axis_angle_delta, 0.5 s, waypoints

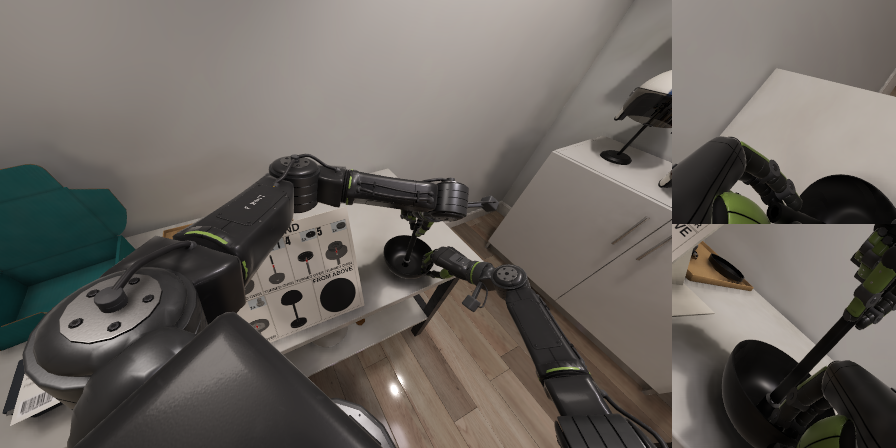R 571 68 50, 10 35 -93, 25 90 36, 0, tips 14 38 124, 24 51 124, 6 53 126, -10 43 56, -22 41 51. L 586 139 175, 0 0 -100, -78 -63 0, 8, tips 16 -34 124, 23 -56 125, 6 -58 125, -10 -42 57, -22 -41 51. Base. Head 37 46. Camera 89 48 674, 55 41 -73, 60 -80 0

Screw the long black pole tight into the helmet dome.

right position: 0.0 0.1 0.0; gripper: 0.0; thumb: 0.1 1.1 -0.3; index: -0.2 -0.7 -0.3; middle: 0.0 -0.4 -0.2; ring: 0.0 0.0 0.0; little: 0.0 0.0 0.0
left position: -0.4 0.1 -0.2; rotation: 0.00 0.00 -1.00 59.1; gripper: 0.0; thumb: -0.1 -1.2 -0.4; index: -0.1 0.4 -0.2; middle: 0.0 0.5 -0.2; ring: 0.0 -0.1 -0.1; little: 0.0 0.0 0.0
base: 0.0 0.0 0.0
